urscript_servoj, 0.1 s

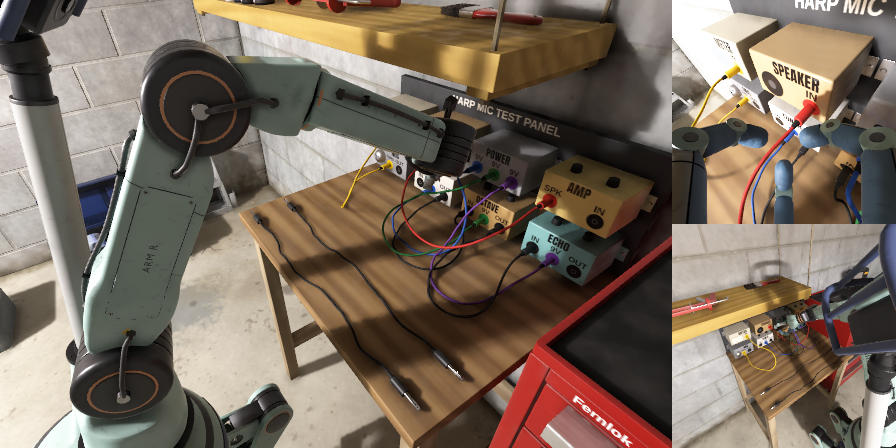R joints 10 10 94 77 50 26, 641 79 166, 60 63 -49, 35 -76 -55, 33, tips 0 -25 133, 21 12 133, -21 12 133. Torso joints 8. Base. Camera 96 -428 535, 40 70 -60, 84 -53 -6
servoj([0.1791, 0.1741, 1.6469, 1.3374, 0.8749, 0.4493])
rq_move(196)
set_thumb([0.000, -0.025, 0.133])
set_index([0.021, 0.012, 0.133])
set_middle([-0.021, 0.012, 0.133])
set_torso([0.008])
set_base([0.000, 0.000, 0.0000])

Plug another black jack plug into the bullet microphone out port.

servoj([0.1755, 0.1120, 1.6813, 1.2857, 0.8854, 0.4602])
rq_move(131)
set_thumb([0.000, -0.042, 0.145])
set_index([0.039, 0.022, 0.146])
set_middle([-0.039, 0.022, 0.146])
